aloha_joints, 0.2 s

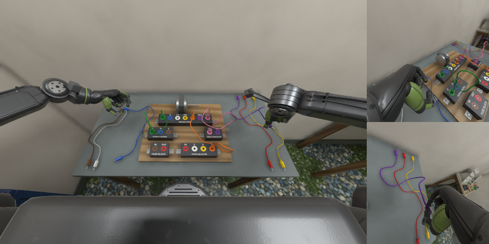R joints 101 69 -113 128 55 -97 102, 380 -363 131, -19 -11 -97, 69 -72 -6, 2, tips 18 35 106, 20 57 107, 7 45 62, -11 43 56, -22 42 50. L joints 91 76 -106 103 130 -40 -10, 440 251 154, -25 -53 -81, -91 42 0, 12, tips 17 -28 107, 17 -66 108, 6 -44 74, -10 -40 66, -22 -39 60. Torso joints 424. Base. Head 0 56. Camera 93 0 581, 56 0 -83, 0 -100 0
[1.585, 1.323, -1.843, 1.794, 2.272, -0.701, -0.177, 0.13, 0.017, -0.028, 0.107, 0.017, -0.066, 0.108, 0.006, -0.044, 0.074, -0.010, -0.040, 0.066, -0.022, -0.039, 0.060, 1.754, 1.213, -1.977, 2.235, 0.953, -1.687, 1.774, 0.02, 0.018, 0.035, 0.106, 0.020, 0.057, 0.107, 0.007, 0.045, 0.062, -0.011, 0.043, 0.056, -0.022, 0.042, 0.050, 0.424, 0.000, 0.000, 0.000, 0.002, 0.979]

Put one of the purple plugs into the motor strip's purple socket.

[1.589, 1.323, -1.842, 1.795, 2.271, -0.704, -0.173, 0.13, 0.017, -0.028, 0.107, 0.018, -0.066, 0.107, 0.006, -0.044, 0.075, -0.010, -0.040, 0.065, -0.021, -0.039, 0.059, 1.779, 1.201, -1.940, 2.188, 0.930, -1.471, 1.667, 0.00, 0.021, 0.056, 0.092, 0.023, 0.038, 0.093, 0.007, 0.045, 0.062, -0.011, 0.044, 0.056, -0.021, 0.042, 0.050, 0.423, 0.000, 0.000, 0.000, 0.002, 0.976]
